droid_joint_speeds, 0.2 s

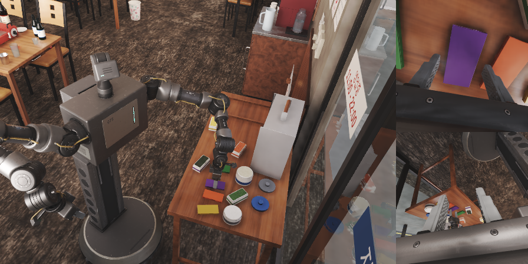R joints 9 134 -21 132 -31 45 -128, 301 -410 390, 0 44 -90, -100 1 0, 46. L joints 74 39 -101 91 -69 -13 -16, 506 306 37, 0 0 -100, 40 -92 0, 70. Torso joints 772. Base. Camera 1003 -757 1411, -39 64 -66, 82 57 7

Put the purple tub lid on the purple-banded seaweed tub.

[0.01, 0.00, -0.01, 0.00, 0.00, 0.00, -0.01, 0.58, -0.08, -0.02, -0.01, -0.01, 0.06, -0.07, 0.03, 0.36, 0.000, 0.000, 0.000, 0.00]
